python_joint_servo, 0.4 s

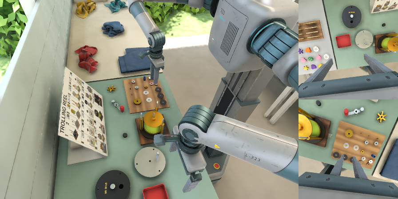R joints 88 34 -117 136 -113 72 97, 388 -140 147, 0 1 -100, 15 -99 -1, 35. L joints 116 76 -125 124 89 -78 47, 452 431 266, 0 0 -100, 0 -100 0, 128. Torso joints 863. Base. Camera 626 639 874, -18 -65 -74, -97 23 3
right.servo_j([1.533, 0.595, -2.047, 2.368, -1.969, 1.248, 1.694])
right.gripper.move(0.035)
left.servo_j([2.020, 1.323, -2.175, 2.170, 1.562, -1.368, 0.815])
left.gripper.move(0.128)
torso.move(0.863)
base.move(0.000, 0.000, 0.000)

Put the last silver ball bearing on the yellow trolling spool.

right.servo_j([1.405, 0.859, -2.162, 2.344, -2.196, 1.163, 1.727])
left.servo_j([2.018, 1.321, -2.176, 2.168, 1.560, -1.366, 0.814])
torso.move(0.864)
